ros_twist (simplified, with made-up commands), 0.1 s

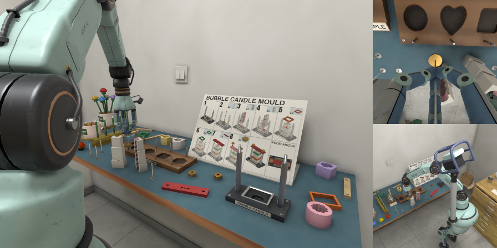R 477 287 931, 0 0 -100, -64 -77 0, 0, tips 0 -6 146, 7 4 147, -7 5 147. Base. Camera -156 -291 1174, 87 41 -26, 42 -91 -2

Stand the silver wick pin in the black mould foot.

twist: {linear: {x: 0.017, y: -0.201, z: 0.133}, angular: {x: 0.00, y: 0.00, z: 0.00}}
gripper: {position: 0.000}
thumb: {thumb_x: 0.000, thumb_y: 0.000, thumb_z: 0.000}
index: {index_x: 0.000, index_y: 0.000, index_z: 0.000}
middle: {middle_x: 0.000, middle_y: 0.000, middle_z: 0.000}
cmd_vel: {linear: {x: 0.000, y: 0.000}, angular: {z: 0.00}}
